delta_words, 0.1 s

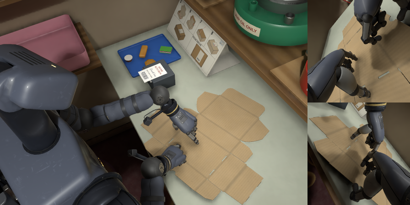R -33 1050 542, 6 99 9, 56 -11 82, 33, tips 17 13 108, 16 79 108, 6 43 75, -10 40 66, -21 39 60. L 28 1051 665, 13 98 13, -73 0 68, 64, tips 14 7 124, 15 -101 124, 6 -44 74, -10 -40 66, -22 -39 60. Base. Camera 1064, -8 78 62, 100 10 0

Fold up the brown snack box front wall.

R right 9 up 17 away 9 close 4t499503499i500500500m500500500r500500500l501500499 L left 2 down 19 away 2 tipnear 1 tipleft 1 close 15t506481503i501518503m500500500r500500499l500500500 B500500500
